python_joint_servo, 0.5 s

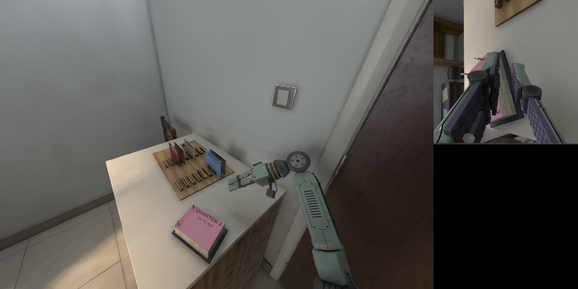R joints 60 57 -52 106 113 -99 18, 664 33 123, -7 83 -55, 46 -46 -76, 14. Torso joints 618. Base. Camera 244 18 552, 85 17 -50, 20 -98 0
arm.servo_j([1.047, 0.992, -0.907, 1.856, 1.978, -1.720, 0.315])
arm.gripper.move(0.014)
torso.move(0.618)
base.move(0.000, 0.000, 0.000)

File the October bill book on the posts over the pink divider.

arm.servo_j([0.919, 1.143, -0.885, 1.775, 1.737, -1.588, 0.125])
